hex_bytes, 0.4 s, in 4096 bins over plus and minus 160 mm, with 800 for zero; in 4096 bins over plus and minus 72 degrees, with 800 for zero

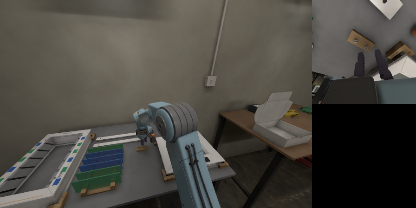R -84 499 518, -1 100 0, 52 0 85, 24. Camera 557, 0 40 92, 100 0 0

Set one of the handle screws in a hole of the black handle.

8067FE84C800800800AD3
